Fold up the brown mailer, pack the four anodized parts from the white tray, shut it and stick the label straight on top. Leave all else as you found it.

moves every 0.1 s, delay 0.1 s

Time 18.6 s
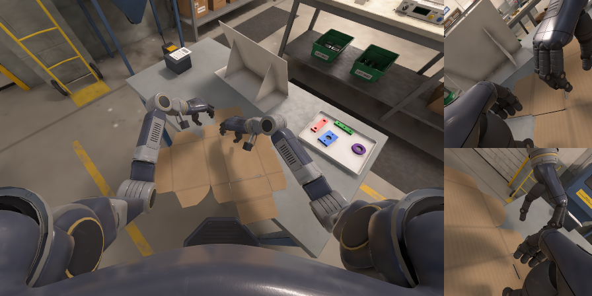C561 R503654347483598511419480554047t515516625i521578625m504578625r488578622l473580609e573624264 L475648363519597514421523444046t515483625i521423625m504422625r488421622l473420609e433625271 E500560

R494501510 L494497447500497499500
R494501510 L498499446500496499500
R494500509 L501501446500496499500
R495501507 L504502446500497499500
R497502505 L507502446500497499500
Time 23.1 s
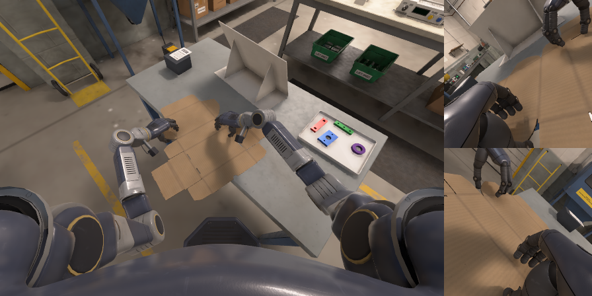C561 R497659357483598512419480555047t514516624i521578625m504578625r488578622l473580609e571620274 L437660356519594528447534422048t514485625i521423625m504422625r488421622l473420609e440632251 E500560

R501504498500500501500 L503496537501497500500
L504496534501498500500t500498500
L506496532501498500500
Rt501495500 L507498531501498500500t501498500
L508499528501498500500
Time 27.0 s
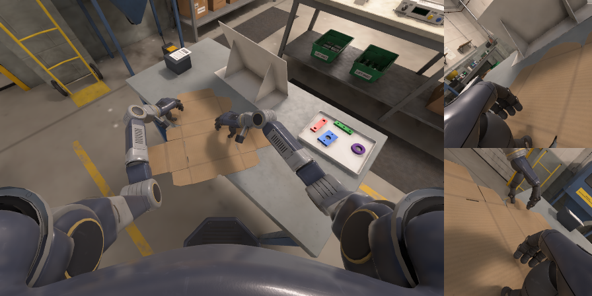C561 R498659357483598511419480555047t517516624i521578625m504578625r488578622l473580609e571620274 L441658384518593531453536419043t515481624i521423625m504422625r488422622l473420609e436624274 E500560

Rt496500500 L508503516t500503500
Rt496500500 L508503515
L509503515
Rt495500500 L510503515
L509503513
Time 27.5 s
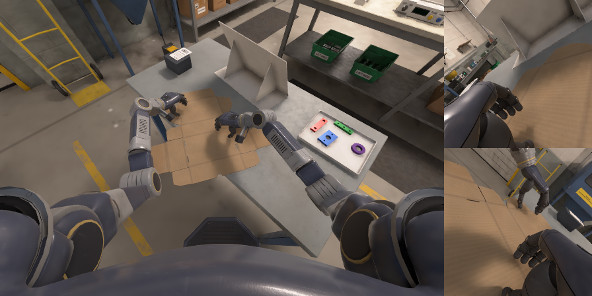C561 R497659357483598511419480555047t516516624i521578625m504578625r488578622l473580609e571620274 L444657392518594530453535419048t515485624i521423625m504422625r488422622l473420609e436620282 E500560

L506503506t500499500
R500503499 L502503500t501498500
R500499499t499499501 L500501496
R500494499t500498501 L499497495t502497500
R501487500e505496504 L499488495
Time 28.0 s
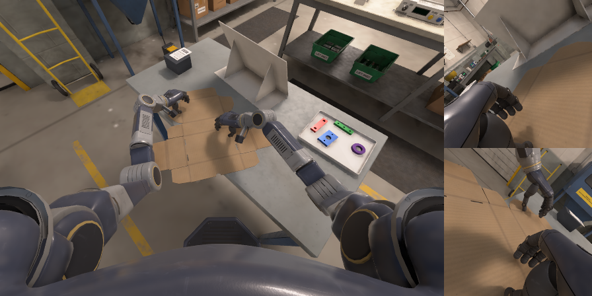C561 R497658356483598511419480555046t512517624i521578625m504578625r488578622l473580609e571620274 L446657395518594530453535419048t513485624i521423625m504422625r488422622l473420609e436618285 E500560

R501481494500502500500t502500500 L500481494500502500500
R502479479500507499500t503501499 L505482488499507502500
R503482466499512499500 L510486481497512504500
R504486460499513500500 L514490476496514504500
R505489457499513499500 L517493473495515504500
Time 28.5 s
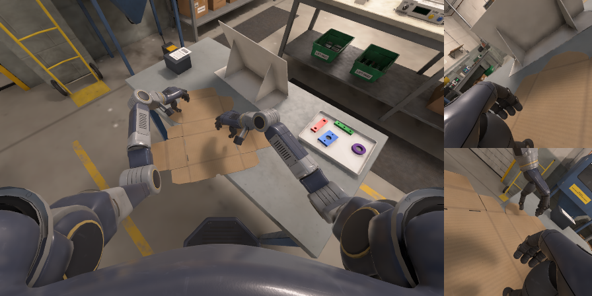C561 R498650349485598512424480563047t515516624i521578625m504578625r488578622l473580609e571623266 L448650390518595527444532423046t515484624i521423625m504422625r488422622l473420609e436619282 E500560

R505492456499513499500 L518496471495515504500
R505494457499512499500 L518498471496514504500
R503494463499512499500 L517499474496513504500
R502494468499512499500e435497444 L516499476496513504500
R503498478499508498500 L514499478496513503500
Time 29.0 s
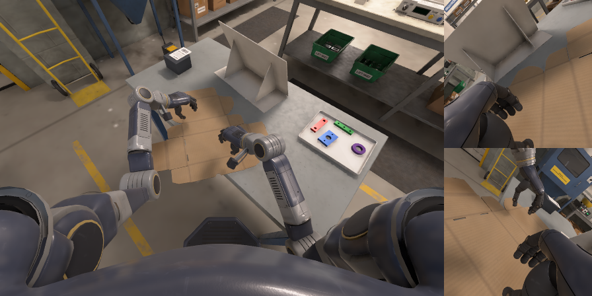C561 R501645328488598515442481579047t515516624i521578625m504578625r488578622l473580609e549632235 L457648375515598515424521439046t515484624i521423625m504422625r488422622l473420609e436621280 E500560

R502501489 L512500481495513503500
L508499489497509503500
L504499496
L501499498499501500500
L500499498
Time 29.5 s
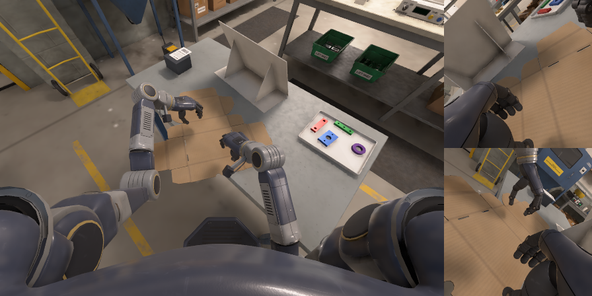C561 R502644322491598515447483583047t515516624i521578625m504578625r488578622l473580609e537630225 L462648367512599507413514453046t515484624i521423625m504422625r488422622l473420609e436620280 E500560

hold
hold
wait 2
R501500498 L501499499
hold
hold
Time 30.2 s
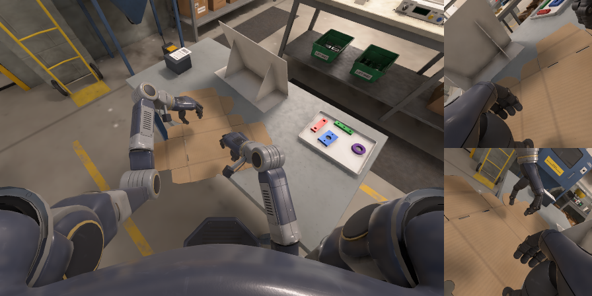C561 R502645322491599515447483583047t515516624i521578625m504578625r488578622l473580609e537630225 L462648367512599506413514453046t515484624i521423625m504422625r488422622l473420609e436620281 E500560

hold
R497502512500497501500 L486499481501498499500
R495506525501493501500 L472499463502496498500
R496509529501492500500 L471500454502496497500
R495508529501492501500 L475500451502496497500
